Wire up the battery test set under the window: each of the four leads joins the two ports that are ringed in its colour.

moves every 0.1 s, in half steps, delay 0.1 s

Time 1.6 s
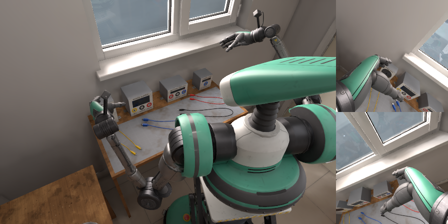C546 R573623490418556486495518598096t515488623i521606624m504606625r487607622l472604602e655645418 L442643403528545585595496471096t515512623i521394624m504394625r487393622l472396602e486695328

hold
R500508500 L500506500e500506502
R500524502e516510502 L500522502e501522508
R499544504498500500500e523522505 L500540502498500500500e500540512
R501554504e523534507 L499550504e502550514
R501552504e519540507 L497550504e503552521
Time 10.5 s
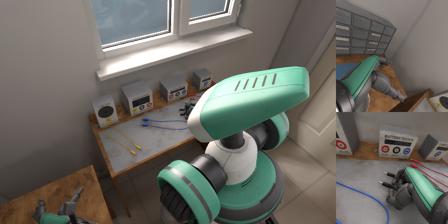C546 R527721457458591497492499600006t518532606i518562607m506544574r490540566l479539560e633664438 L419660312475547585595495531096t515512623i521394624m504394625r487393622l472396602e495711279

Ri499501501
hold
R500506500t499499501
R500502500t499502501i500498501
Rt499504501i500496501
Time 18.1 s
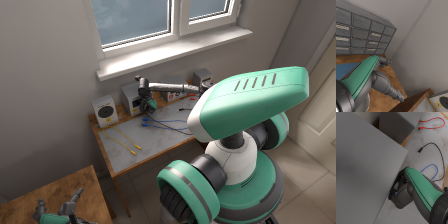C546 R466710453453587487578548541000t515539607i519553609m506545563r490543557l478541551e553659439 L418660312475547585595495531096t515512623i521394624m504394625r487393622l472396602e495711279

Rt502493500i499508499m500500508r500498506l500499503
Rt502493500i499508500r500498503l500500502
Rt500497499i499504500m500499503r500500502
Ri500501500m500500502
R506490499t500499500l500500502
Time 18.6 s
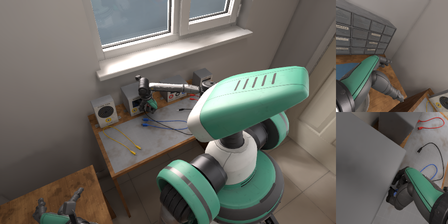C546 R467710453453587487578548541006t518532606i518562608m507544573r490540565l478539557e553659439 L419660312475547585595495531096t515512623i521394624m504394625r487393622l472396602e495711279

R517470496t500499500
R523452491504492501500
R524446485510480501500
R530454486514470502500l501500501
R541468494516468502500
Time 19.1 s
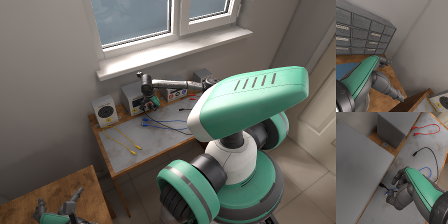C546 R471701451454588487575547548006t518532606i518562608m507544574r490541566l478539559e558657443 L419660312475547585595495531096t515512623i521394624m504394625r487393622l472396602e495711279

R552486503516468502500
R557498512514466502500
R558506516514466502500
R558506518516468502500
R558506518516468502500
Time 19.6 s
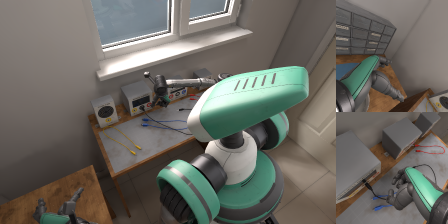C546 R484698452456589486554539574006t518532606i518562608m507544574r490541566l479539560e575655450 L418660312475547585595495531096t515512623i521394624m504394625r487393622l472396602e495711279

R558502518516468502500
R558502518516468502500
R558502518516468502500
R558502520514468502500
R558504520514466502500
